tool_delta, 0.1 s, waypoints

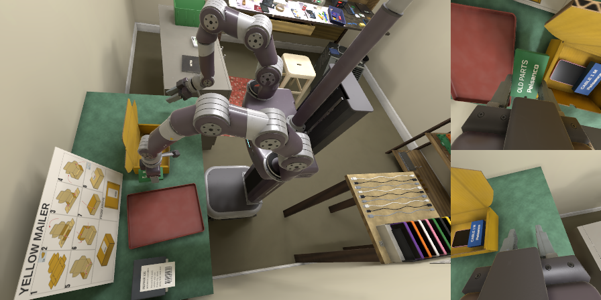R -115 806 738, -77 64 -7, -10 -1 99, 40. L -123 840 334, -1 100 -1, -21 1 98, 55. Base. Camera 946, 18 85 49, 98 -21 0

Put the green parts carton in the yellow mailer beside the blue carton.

R500499500500499501500 L499551499499500505498 B500500500
